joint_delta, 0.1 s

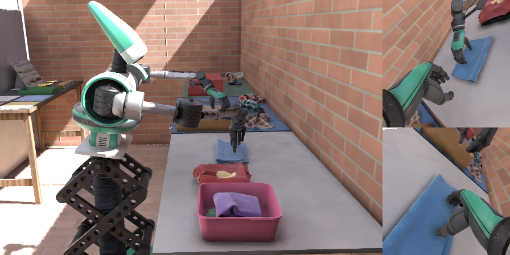R joints 86 -2 -91 50 106 -52 -44, 546 167 31, 1 1 -100, 6 100 1, 80, tips 15 -1 125, 21 94 125, 4 94 125, -13 94 122, -28 96 107. L joints 79 91 -74 104 116 -49 -39, 490 367 146, 10 -10 -99, -73 66 -14, 32, tips 15 -23 125, 21 -70 125, 4 -70 125, -12 -71 122, -28 -73 109. Torso joints 224. Base. Camera 348 -1543 600, 0 96 -27, 100 0 -2

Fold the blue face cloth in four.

R499526495546491510526500t500500500i500500500m500500500r500500500l500500500 L500499500498500500499499t500500500i500500500m500500499r500500500l500500500 B500500500
